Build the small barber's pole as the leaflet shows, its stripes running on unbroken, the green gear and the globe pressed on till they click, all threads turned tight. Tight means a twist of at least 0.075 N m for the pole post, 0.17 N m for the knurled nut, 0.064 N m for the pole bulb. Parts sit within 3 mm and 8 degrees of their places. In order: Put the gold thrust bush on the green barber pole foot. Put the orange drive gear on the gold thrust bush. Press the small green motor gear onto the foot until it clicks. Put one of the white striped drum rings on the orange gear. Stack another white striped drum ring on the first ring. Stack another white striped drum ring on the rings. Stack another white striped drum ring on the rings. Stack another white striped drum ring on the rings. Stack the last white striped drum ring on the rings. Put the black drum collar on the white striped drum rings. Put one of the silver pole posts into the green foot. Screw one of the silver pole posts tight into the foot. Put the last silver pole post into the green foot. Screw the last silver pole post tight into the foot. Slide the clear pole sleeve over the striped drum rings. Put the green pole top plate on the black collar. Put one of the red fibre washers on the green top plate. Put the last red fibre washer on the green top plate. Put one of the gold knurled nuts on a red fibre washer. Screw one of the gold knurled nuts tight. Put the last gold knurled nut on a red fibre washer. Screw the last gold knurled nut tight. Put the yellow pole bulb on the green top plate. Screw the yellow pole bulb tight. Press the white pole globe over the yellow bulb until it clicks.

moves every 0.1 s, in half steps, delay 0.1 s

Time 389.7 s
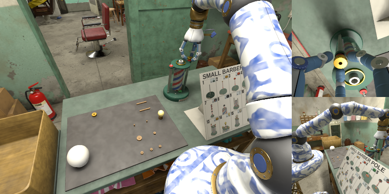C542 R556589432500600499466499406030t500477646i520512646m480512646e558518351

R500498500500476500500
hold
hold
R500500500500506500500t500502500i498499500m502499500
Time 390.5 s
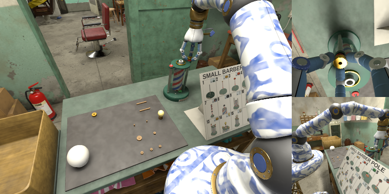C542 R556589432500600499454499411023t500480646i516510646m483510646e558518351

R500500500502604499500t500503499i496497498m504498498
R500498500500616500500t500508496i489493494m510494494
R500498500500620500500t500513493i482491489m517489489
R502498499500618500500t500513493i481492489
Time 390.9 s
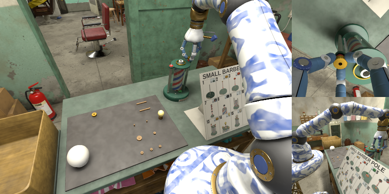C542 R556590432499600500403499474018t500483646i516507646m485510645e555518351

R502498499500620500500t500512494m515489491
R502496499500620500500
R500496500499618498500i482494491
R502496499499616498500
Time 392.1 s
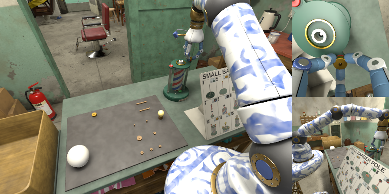C542 R556590432499600500574500567018t500483645i515508645m485509645e545520351

R504496498500620500500
R504496498500620500500
R501494497500618500500
R501494497500620500500
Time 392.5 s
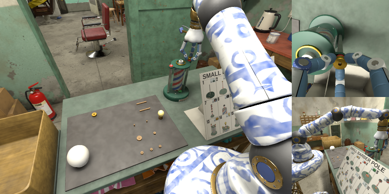C542 R556590432499600500599501485018t500483645i514508645m484508645e543522352

R501494497499620498500
R501494497499618498500i482495490
R502494499502618499500
R501494497502620499500
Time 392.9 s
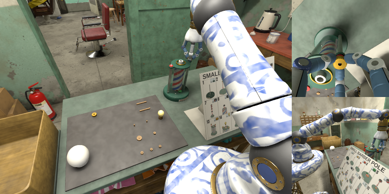C542 R556590432500600500551500414018t500483645i513509645m483508646e540524352

R499494498500610500500i483494491m518490490
R500494500500570500500
R500494500500524500500
hold
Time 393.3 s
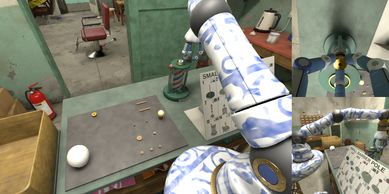C542 R556590432500600500500500400018t500484645i513509646m484509646e539525352

hold
R499494498500498500500t500506498i491497496m509495496
R499494498500494500500t500499500i500499500m500499500e496504500
R499496498500490500500i501500500m499500500
R499496498500480500500t500499500i501501500m499501500
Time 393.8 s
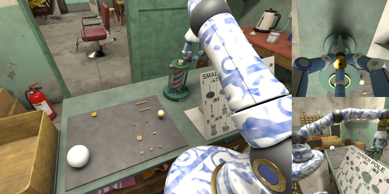C542 R556590432500600500503500400020t500482646i515510646m482509647e539525352

R500498500500444500500t500498499i501501499m499501499
R500500500500408500500i501501499m498502499
R499500498500390500500t500498499
R501500497500386500500t500499500m499501500
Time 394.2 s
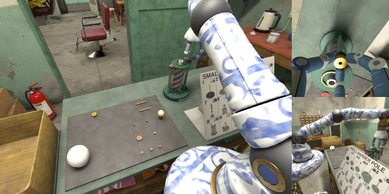C542 R556589432500600500550500413024t500480645i516511645m481510646e540524352

R499500498500386500500
R500500500500386500500m501499500
R500500500500384500500i502501500m501500500
R500500500500386500500t500499501i503501501m500500501
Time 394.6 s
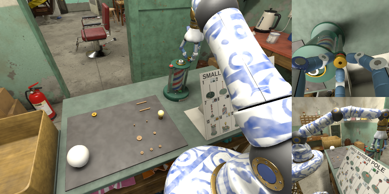C542 R556590432500600501596500471026t500479645i516511645m480511646e542522351

R500500500500386500500t500498501e509494500
R500500500500386500500
R499500498498386501500m500501500
R501498497498386501500i501500500
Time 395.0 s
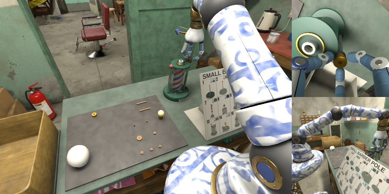C542 R556590432500600501579500561029t500478646i519512646m480511647e545520351

R502500499500386500500t500499500
R500500500500388500500m499500500
R500500500500386500500
R500500500500386500500
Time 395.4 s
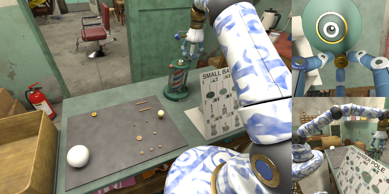C542 R556590432500600500506500600030t500477646i520512646m480512646e549518351

R500500500498386501500
R500500500498388501500
R500500500500388500500e510498502
R500498500500386500500
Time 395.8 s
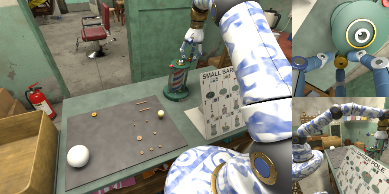C542 R556590432499600500429500571030t500477646i520512646m479512647e552518351

R500500500500386500500
R500502500501386502500
R500500500498386501500
R500498500500386500500
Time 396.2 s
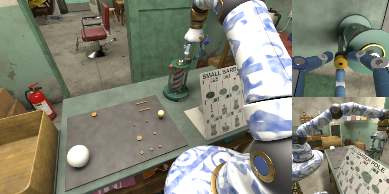C542 R556590432499600500400499493030t500477646i520512646m479511647e555518351

R500500500500388500500
R500500500500386500500
R500500500500386500500
R498500501501394502500
